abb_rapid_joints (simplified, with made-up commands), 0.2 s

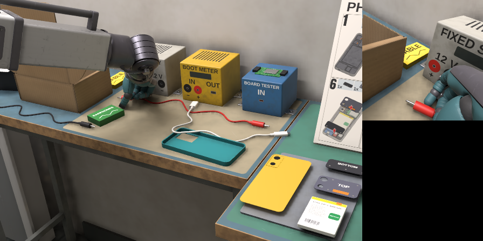R joints 25 70 161 47 -63 -55, 669 -127 -3, -13 40 -91, 95 31 0, 9, tips 18 29 104, 18 69 104, 7 36 87, -9 31 78, -18 32 70. Torso joints 715. Base. Camera -192 -838 505, 75 48 -46, 50 -86 -8
MoveAbsJ [25.0,69.6,160.8,47.4,-63.1,-54.5], v10, fine, tool0;
g_MoveTo 8.9;
Set_thumb [17.6,28.8,103.7];
Set_index [17.8,69.2,104.4];
Set_middle [6.5,36.1,86.8];
Set_ring [-8.5,31.0,78.3];
Set_little [-18.1,32.0,70.3];
Set_torso [715.1];
Set_base [0.0,0.0,0.0];

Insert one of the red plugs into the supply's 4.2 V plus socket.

MoveAbsJ [25.0,69.4,161.0,47.1,-63.1,-54.4], v10, fine, tool0;
g_MoveTo 5.0;
Set_thumb [17.7,31.1,103.8];
Set_index [17.8,65.8,105.4];
Set_middle [6.5,36.0,86.5];
Set_ring [-8.6,30.9,77.0];
Set_little [-17.8,32.5,70.5];
